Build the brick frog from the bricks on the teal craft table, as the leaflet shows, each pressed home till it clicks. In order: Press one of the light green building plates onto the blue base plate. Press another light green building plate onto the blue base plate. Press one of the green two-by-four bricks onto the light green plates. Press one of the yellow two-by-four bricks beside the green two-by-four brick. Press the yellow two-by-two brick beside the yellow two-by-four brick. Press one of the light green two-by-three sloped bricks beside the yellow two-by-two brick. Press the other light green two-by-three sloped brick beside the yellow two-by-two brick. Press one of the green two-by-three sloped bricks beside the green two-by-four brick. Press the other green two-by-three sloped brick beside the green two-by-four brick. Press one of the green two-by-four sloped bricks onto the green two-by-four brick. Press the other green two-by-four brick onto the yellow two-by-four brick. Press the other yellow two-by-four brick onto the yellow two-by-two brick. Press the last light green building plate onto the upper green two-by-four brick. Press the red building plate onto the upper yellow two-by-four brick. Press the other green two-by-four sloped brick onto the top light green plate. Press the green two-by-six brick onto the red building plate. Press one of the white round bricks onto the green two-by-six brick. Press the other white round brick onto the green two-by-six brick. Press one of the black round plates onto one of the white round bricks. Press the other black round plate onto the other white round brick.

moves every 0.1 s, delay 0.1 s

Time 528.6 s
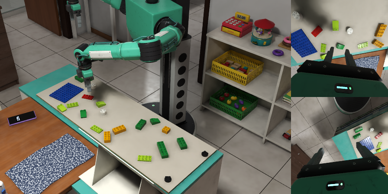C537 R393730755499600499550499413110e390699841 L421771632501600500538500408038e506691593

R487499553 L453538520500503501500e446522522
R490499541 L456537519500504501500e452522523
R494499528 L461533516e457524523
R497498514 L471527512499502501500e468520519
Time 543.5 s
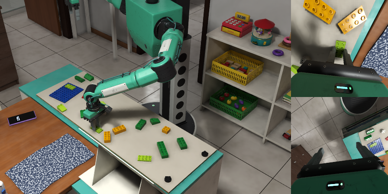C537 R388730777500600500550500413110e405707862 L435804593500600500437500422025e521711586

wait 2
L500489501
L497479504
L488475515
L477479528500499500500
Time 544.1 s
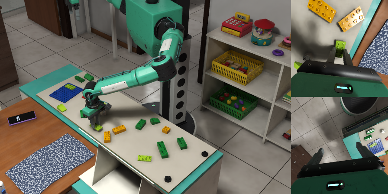C537 R388730777500600500550500413110e405707862 L434799594500600500437500422025e521710586

L466487540e460491510
L459494548500499500500
L456497552500499500500
L456498552500499500500e447502521
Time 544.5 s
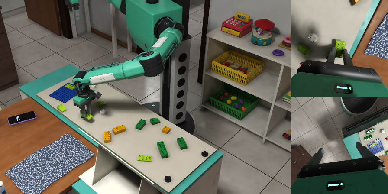C537 R388730777500600500550500413110e405707862 L419795611500600500438500421025e507707590

L457499552500498500500e447500525
L456499552e448504528
L456499552500499501500e450505531
L457500551501499501500e450507535
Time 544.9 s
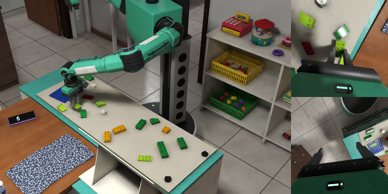C537 R388730777500600500550500413110e405707862 L401795633501600500440501420025e485707600

L457499551e451508539
L457499551500499501500e454509542
L459500549500498501500e457511544
L463502544e463512543
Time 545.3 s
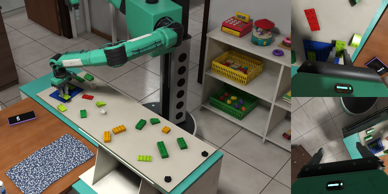C537 R388730777500600500550500413110e405707862 L383795655501600501441501419025e466710616

L474508531e473513534
L485512518
L494509507
hold
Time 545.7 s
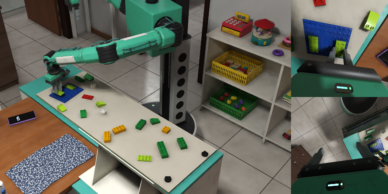C537 R388730778500600500550500413110e405707862 L373799667501600501442502418025e455714630

hold
L502499499
hold
hold
hold
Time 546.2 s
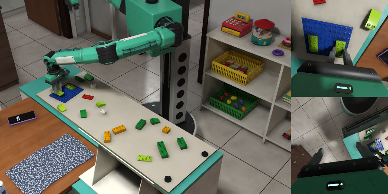C537 R388730777500600500550500413110e405707862 L372799667501600501442501418025e454715630

L502499498
hold
hold
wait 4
L500503501
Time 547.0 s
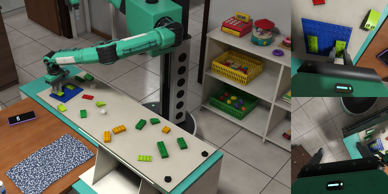C537 R388730777500600500550500413110e405707862 L373799667501600501442501418025e454715630

L499506502
L500507502499500500500
L501506501
L501504501
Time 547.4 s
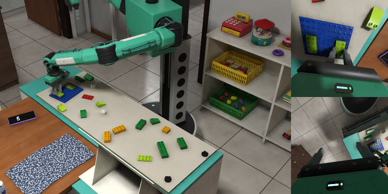C537 R388730777500600500550500413110e405707862 L372802668501600501442501418025e453717631

L501502501
hold
L502503501
L502509501
L502515501
L502516501
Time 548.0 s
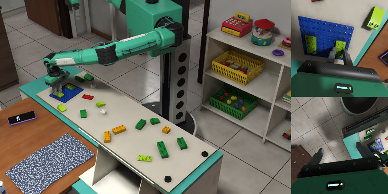C537 R388730777500600500550500413110e405707862 L372802668501600500442500418025e453717632

L502514501501500500500
L502509501
L502504501
L502503501
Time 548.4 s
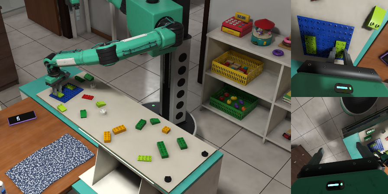C537 R388730778500600500550500413110e405707862 L372803668500600501442500418025e453718632

hold
hold
hold
L502501501500500500500
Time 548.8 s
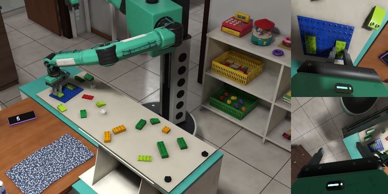C537 R388730777500600500550500413110e405707862 L372803668500600501442500418025e453718631

hold
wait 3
L502500500
hold
L500501500
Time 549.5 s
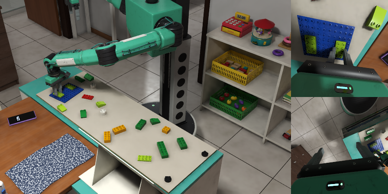C537 R388730777500600500550500413110e405707862 L372803668500600500442500418025e453718631

L500507500
L501513500e497507505
L501515499
L501512499
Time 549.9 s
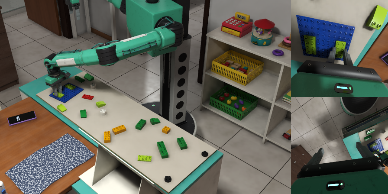C537 R388730778500600500550500413110e405707862 L372804668500600501442500418025e453718632

L501505499
L502500499
L502499499
hold
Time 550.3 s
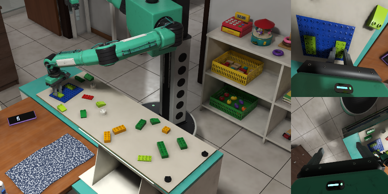C537 R387730777500600500550500413110e405707862 L372804668500600501442500418025e453718632

hold
hold
L501499500499500500513
hold
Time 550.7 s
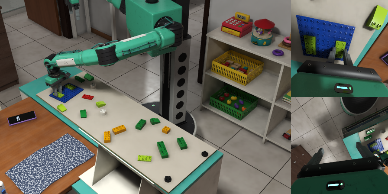C537 R388730777500600500550500413110e405707862 L372804668500600500442500418025e453718631

hold
hold
L502497499
L505489498
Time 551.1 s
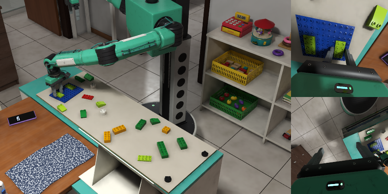C537 R388730777500600500550500413110e405707862 L372804668500600500442500418038e453718632

L511482495
L525480486500499500500e515483478
L539484478501499500532e526482466
L551490471501498500500e535483459
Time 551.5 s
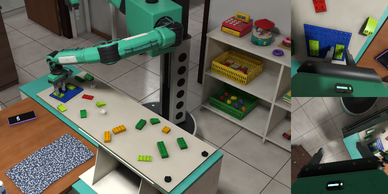C537 R388730778500600500550500413110e405707862 L379797664500600499443499418038e457713626

L557495469
L559498468500498499500
L559500468500498499500e547492463
L559500468500498499500e548492467
